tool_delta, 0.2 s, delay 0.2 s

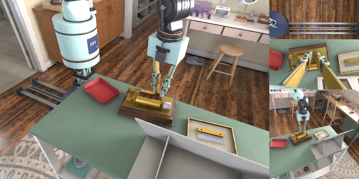R 129 478 564, 0 100 0, 84 0 -55, 19. Base. Camera 576, 3 65 76, 100 -4 0

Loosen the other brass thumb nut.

R499501500500499426491 B500500500
